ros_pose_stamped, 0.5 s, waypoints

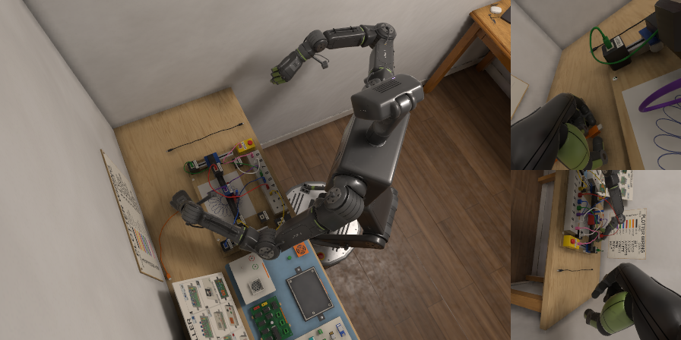R 439 -252 225, 67 0 -74, 0 100 0, 10, tips 15 29 124, 15 64 125, 6 44 74, -10 41 66, -21 39 59. L 591 323 -5, -1 -3 -100, -89 47 -1, 10, tips 17 -29 106, 18 -64 107, 6 -43 74, -10 -41 66, -22 -39 60. Base. Camera 209 638 1424, 11 -37 -92, -93 -37 3
right_pose: {position: {x: 0.4390, y: -0.2525, z: 0.2246}, orientation: {x: 0.001, y: 0.932, z: -0.001, w: 0.362}}
right_gripper: {position: 0.0097}
right_thumb: {thumb_x: 0.0154, thumb_y: 0.0291, thumb_z: 0.1239}
right_index: {index_x: 0.0155, index_y: 0.0642, index_z: 0.1251}
right_middle: {middle_x: 0.0063, middle_y: 0.0435, middle_z: 0.0742}
right_ring: {ring_x: -0.0096, ring_y: 0.0406, ring_z: 0.0657}
right_little: {little_x: -0.0210, little_y: 0.0387, little_z: 0.0592}
left_pose: {position: {x: 0.5911, y: 0.3230, z: -0.0046}, orientation: {x: 0.517, y: -0.856, z: 0.012, w: 0.013}}
left_gripper: {position: 0.0097}
left_thumb: {thumb_x: 0.0171, thumb_y: -0.0291, thumb_z: 0.1062}
left_index: {index_x: 0.0178, index_y: -0.0640, index_z: 0.1074}
left_middle: {middle_x: 0.0061, middle_y: -0.0434, middle_z: 0.0743}
left_ring: {ring_x: -0.0097, ring_y: -0.0407, ring_z: 0.0657}
left_little: {little_x: -0.0215, little_y: -0.0391, little_z: 0.0595}
base: {forward: 0.0000, left: 0.0000, turn_left: 0.000}

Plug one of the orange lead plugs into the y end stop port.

right_pose: {position: {x: 0.4395, y: -0.2517, z: 0.2246}, orientation: {x: 0.001, y: 0.932, z: -0.002, w: 0.362}}
right_gripper: {position: 0.0101}
right_thumb: {thumb_x: 0.0156, thumb_y: 0.0285, thumb_z: 0.1239}
right_index: {index_x: 0.0153, index_y: 0.0644, index_z: 0.1248}
right_middle: {middle_x: 0.0062, middle_y: 0.0437, middle_z: 0.0735}
right_ring: {ring_x: -0.0097, ring_y: 0.0406, ring_z: 0.0658}
right_little: {little_x: -0.0207, little_y: 0.0387, little_z: 0.0592}
left_pose: {position: {x: 0.5911, y: 0.3230, z: -0.0066}, orientation: {x: 0.517, y: -0.856, z: 0.010, w: 0.016}}
left_gripper: {position: 0.0037}
left_thumb: {thumb_x: 0.0181, thumb_y: -0.0340, thumb_z: 0.1062}
left_index: {index_x: 0.0178, index_y: -0.0612, index_z: 0.1073}
left_middle: {middle_x: 0.0065, middle_y: -0.0433, middle_z: 0.0744}
left_ring: {ring_x: -0.0097, ring_y: -0.0407, ring_z: 0.0658}
left_little: {little_x: -0.0212, little_y: -0.0390, little_z: 0.0590}
base: {forward: 0.0001, left: 0.0001, turn_left: 0.000}
